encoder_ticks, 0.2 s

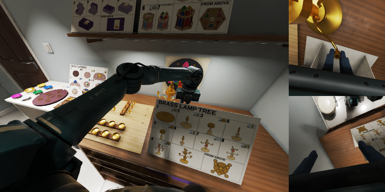R joints 157 70 -125 100 -64 115 -151, 349 -400 416, -1 0 -100, 0 100 0, 110. L joints 97 0 -107 47 -73 82 56, 584 10 176, 1 0 -100, 20 -98 1, 15. Torso joints 410. Base. Head 25 35. Camera 109 37 555, 74 35 -57, 42 -91 0
3831,2846,626,3189,1319,3362,333,110,3152,2045,830,2581,1215,2983,2688,15,410,0,0,2048,2333,2447

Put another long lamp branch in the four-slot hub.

3831,2846,626,3190,1319,3362,333,110,3147,2045,828,2581,1213,2977,2688,0,410,0,0,2048,2331,2447
